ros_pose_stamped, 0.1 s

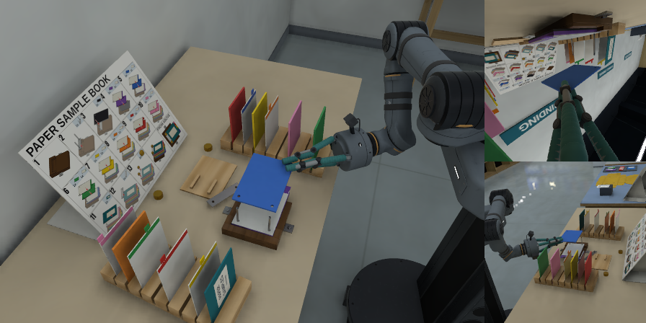R 494 29 129, 91 42 -3, -37 75 -55, 10. Base. Camera 514 709 832, 9 -69 -72, -99 -13 0
pose: {position: {x: 0.4937, y: 0.0294, z: 0.1293}, orientation: {x: -0.351, y: 0.628, z: -0.053, w: 0.693}}
gripper: {position: 0.0096}
base: {forward: 0.0000, left: 0.0000, turn_left: 0.000}

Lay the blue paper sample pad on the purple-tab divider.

pose: {position: {x: 0.4938, y: 0.0284, z: 0.1203}, orientation: {x: -0.351, y: 0.629, z: -0.054, w: 0.692}}
gripper: {position: 0.0000}
